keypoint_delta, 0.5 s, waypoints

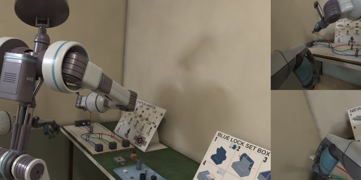R -332 542 2108, -34 61 71, 86 -10 50, 1, tips 24 42 134, 27 71 136, 9 56 78. L -507 670 1825, 57 82 4, -32 26 -91, 10, tips 24 -37 134, 26 -79 136, 9 -54 93. Base. Camera 1481, 1 17 99, 100 -6 0

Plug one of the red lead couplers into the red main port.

R500506500505499503497499499t501509496i502491495m500500500 L500500500499500500499500500t499500500i500501499m500500499 B500500500
